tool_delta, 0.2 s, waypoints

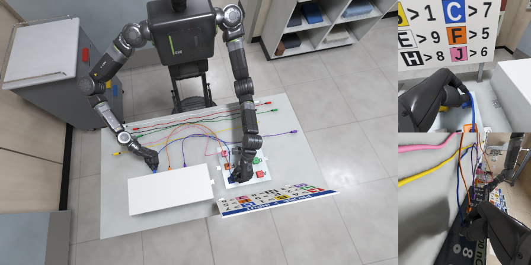R -287 958 169, 17 55 -82, 98 0 20, 0, tips 17 38 125, 16 55 126, 6 44 65, -10 40 58, -21 40 53. L 128 922 108, -51 83 -21, -36 2 93, 0, tips 16 -39 125, 17 -53 126, 6 -44 67, -10 -41 60, -22 -40 54. Base. Camera 1003, -4 93 36, 100 5 0

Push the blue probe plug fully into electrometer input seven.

R487499513501499500500t499515495i502487495m500500498r499501499l500501499 L485503517498499499501t500485495i502515495m500500497r500500499l500499499 B500500500
